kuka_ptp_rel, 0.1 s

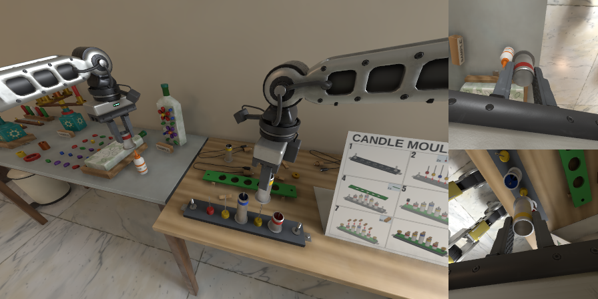R joints 118 11 -107 95 -64 78 -1, 399 11 979, 0 0 -100, 98 -21 0, 29. L joints 114 71 -104 83 -84 99 -87, 440 461 991, 1 0 -100, -99 14 -1, 29. Torso joints 356. Base. Camera 124 27 1246, 78 25 -58, 30 -95 0

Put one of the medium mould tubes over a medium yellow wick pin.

R: PTP_REL {A1 -0.01, A2 0.07, A3 0.00, A4 0.04, A5 -0.01, A6 -0.01, A7 -0.02}
R: GRIP(18.8)
L: PTP_REL {A1 0.02, A2 -0.03, A3 0.01, A4 0.03, A5 0.00, A6 0.03, A7 0.06}
L: GRIP(18.8)
